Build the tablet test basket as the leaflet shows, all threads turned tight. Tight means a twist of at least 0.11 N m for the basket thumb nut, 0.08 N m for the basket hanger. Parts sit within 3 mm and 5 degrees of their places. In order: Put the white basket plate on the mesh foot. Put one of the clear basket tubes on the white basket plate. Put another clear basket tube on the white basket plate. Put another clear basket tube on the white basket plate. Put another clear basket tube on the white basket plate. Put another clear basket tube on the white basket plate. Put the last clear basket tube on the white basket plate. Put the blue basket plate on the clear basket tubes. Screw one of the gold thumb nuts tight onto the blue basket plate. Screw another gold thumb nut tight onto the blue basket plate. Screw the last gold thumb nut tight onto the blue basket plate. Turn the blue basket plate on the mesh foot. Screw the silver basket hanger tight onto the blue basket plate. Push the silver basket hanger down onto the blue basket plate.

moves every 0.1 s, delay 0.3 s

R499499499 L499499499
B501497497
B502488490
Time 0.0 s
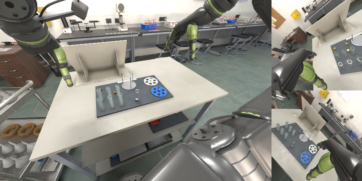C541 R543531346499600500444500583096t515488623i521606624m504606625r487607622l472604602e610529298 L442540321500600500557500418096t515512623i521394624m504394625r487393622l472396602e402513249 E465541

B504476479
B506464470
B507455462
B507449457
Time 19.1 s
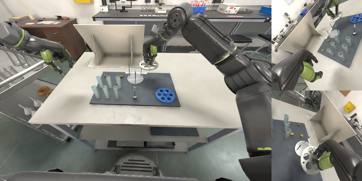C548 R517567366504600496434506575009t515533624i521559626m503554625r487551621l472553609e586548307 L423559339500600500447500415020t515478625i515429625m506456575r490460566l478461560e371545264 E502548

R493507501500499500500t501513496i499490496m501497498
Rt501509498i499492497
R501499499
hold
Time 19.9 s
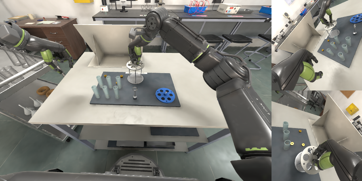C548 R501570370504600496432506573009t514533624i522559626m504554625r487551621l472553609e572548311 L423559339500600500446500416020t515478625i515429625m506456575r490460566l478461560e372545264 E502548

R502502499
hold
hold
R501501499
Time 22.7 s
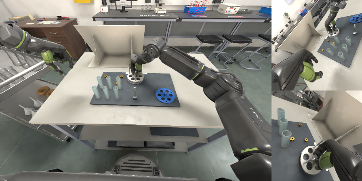C548 R502593370497600499439499579009t515533624i522559626m504554625r487551621l472553609e579563309 L423560339501600500447500416020t515478625i515429625m506456575r490460566l478461560e371545264 E502548

hold
hold
Rt501505499i499495499
R501498498t500499500i500499500m500499500
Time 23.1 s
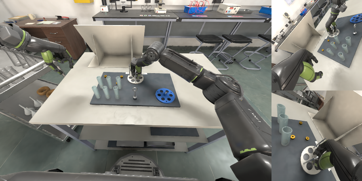C548 R502596370497600499439499579009t515533624i522559626m504554625r487551621l472553609e579564308 L423560339501600500447500415020t515478625i515429625m506456575r490460566l478461560e371545264 E502548

Rt500498500i500502500m500502500r500502500l500502500
Rt500496500i500504500m500504500r500504500l500504500
Rr500504500l500504500
Rt500499500m500504500r500504500l500504500
Rt500502500i500500499m500505500r500508500l500508500
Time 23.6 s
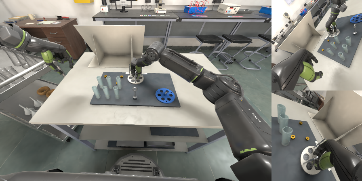C548 R502596370497600499439499579011t515531625i522560626m504555625r487551621l472553609e580564308 L423560339501600500447500415020t515478625i515429625m506456575r490460566l478461560e371545264 E502548

hold
Rm500502500l500506500
Ri500499500
R501489498e501491501
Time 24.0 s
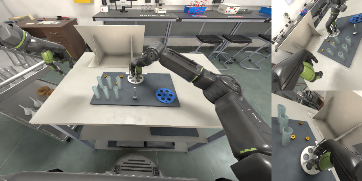C548 R502596370497600499439499579017t515529624i522563626m504560625r487558621l472559609e580564308 L423560339501600500447500416020t515478625i515429625m506456575r490460566l478461560e371545264 E502548

R502470498
R502456499
R501452499
R505456497 L513501501500501500500
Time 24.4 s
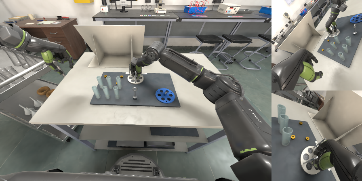C548 R502594370497600499439499579016t515531625i522562625m504562625r487562621l472565609e580563308 L423560339500600500447500415020t515478625i515429625m506456575r490460566l478461560e371545264 E502548

R513463493 L534506506500502500500
R526474488500501499500 L550510510500503500500
R538484481501502499500 L556511511500504501500e516496534
R545491477501503499500 L555511510501504500500e518496533
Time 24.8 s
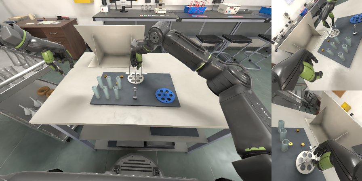C548 R502575370497600499439499579016t515531624i522562625m504562625r487562621l472565609e579553310 L425560339501600500446500416020t515478625i515429625m506456575r490460566l478461560e372545265 E502548

R547493476500504499500 L554510509501504500500e521495533
R546493475499503499500e538499478 L552511509500503500500
R546493475499503500500e539499474 L552510510500503499500
R546493476500503500500e537500472 L549513509501503499500
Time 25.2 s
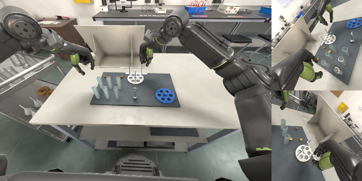C548 R516568362498600500441498581016t515531624i522562625m504562625r487562621l472565609e591551304 L447565344500600500442500419020t515478625i515429625m506456575r490460566l478461560e378544279 E502548

R546494476500503499500e534502471 L542519507501503500500
R536494481500502499500e524500477 L528516504
R517496490 L513508501
hold
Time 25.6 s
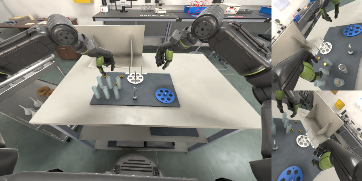C548 R536565352498600500446499584016t515531624i522562625m504562625r487562621l472565609e607551293 L468571349500600500438500422020t515478625i515429625m506456575r490460566l478461560e389542293 E502548

hold
hold
hold
hold
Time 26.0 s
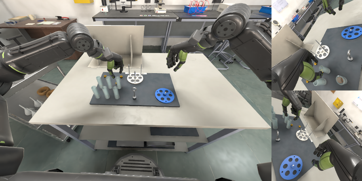C548 R545564347498600500447499585016t515531624i522562625m504562625r487562621l472565609e614551287 L476575350500600500437500422020t515478625i515429625m506456575r490460566l478461560e394543298 E502548

L499498499
R500499499
hold
hold
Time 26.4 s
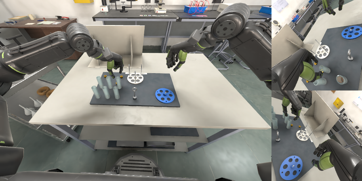C548 R545564347498600500447499585016t515531624i522562625m504562625r487562621l472565609e614551287 L476575350500600500437500422020t515478625i515429625m506456575r490460566l478461560e394543298 E502548

R519497490500502499500 L500506498
R538494480500503499500 L500514498
R547492475500503499500 L501517497
R547493475500503499500 L501515498t500494500i500505500
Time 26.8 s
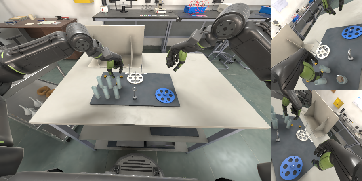C548 R545564348498600500447499585016t515531624i522562625m504562625r487562621l472565609e614551287 L476575350500600500437500422020t515478625i515429625m506456575r490460566l478461560e394543298 E502548

R546493476500503499500 L500509499
R542494478500503499500 Lt500494500i500505500
R525495486 Lt500494500i500505500
R508498494 Li501505500
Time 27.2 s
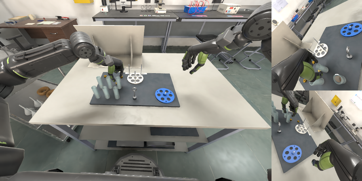C548 R563561339500600500451499587016t515531624i522562625m504562625r487562621l472565609e624551273 L476581350500600500437500423018t515477625i515430625m506456575r490460566l478461560e393546298 E502548

Lt500499499i500502499
Lt500495498i501506498m500500499l500500499
Lt501490497i501509497m500500497r500500497l501500497
R499498499 Lt501488497i502511497
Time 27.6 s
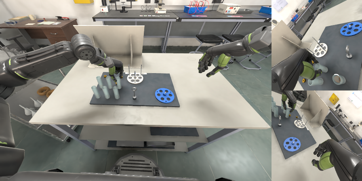C548 R575560333500600501453499588016t515531624i522562625m504562625r487562621l472565609e629551263 L476582350500600500437500422010t515470625i515435626m506456575r490460566l478461560e393547298 E502548

L499488499m500500497r500500497l501499497
L499469500i501511497m500500497r500500497l501500497
L500455500m500500497l501500498
L500451499m500500497r500500497l500500498
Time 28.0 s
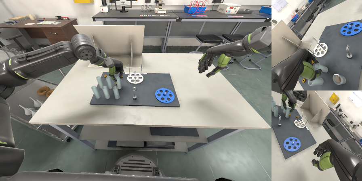C548 R575560333500600500453500588016t515531624i522562625m504562625r487562621l472565609e629551263 L476582350500600500437500422008t515470624i516436625m506456572r490460564l479461558e393547298 E502548

L502454501
L505459506m500500497r500499497l500500498
L512471515
L522486526m500500497r500499498l500499498e529488517
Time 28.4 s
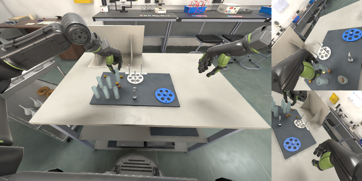C548 R575560333500600500453500588016t515531624i522562625m504562625r487562621l472565609e629551263 L476566350500600500437500423008t515470624i515436625m506456569r490460561l479461555e395540298 E502548

L529497534e535493520
L530500536500500500500m500499497r499499499e539495520
L524501529
L514502516r500499499l500499499
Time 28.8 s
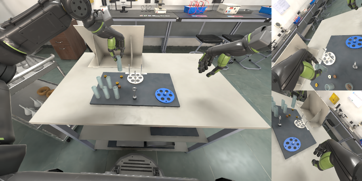C548 R575560333500600500453500588016t515531624i522562625m504562625r487562621l472565609e629551263 L481554357500600500437500423008t515470624i515436625m507456566r490459558l479460553e404534304 E502548

L504512506
L499529500
L498540499r500499499
L499543499
